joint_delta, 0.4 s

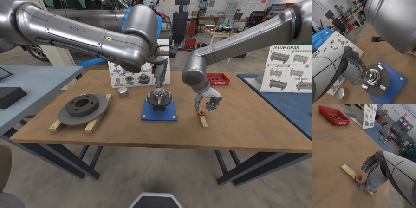R joints 120 54 -116 110 -84 90 -32, 518 -221 49, 0 0 -100, 18 -98 0, 41, tips 14 22 134, 26 79 135, 7 79 135, -11 43 71. L joints 112 54 -84 129 76 -70 86, 549 -1 170, 0 0 -100, -94 34 0, 9, tips 16 -33 134, 17 -68 136, 7 -49 67, -11 -47 60. Torso joints 528. Base. Camera 139 3 413, 74 2 -67, 3 -100 0

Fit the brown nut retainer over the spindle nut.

R479489496503484486519500t500500500i500500500m500499500r500501500 L487496493507479502511491t502482494i503517494m500500500r500501500 B500500500
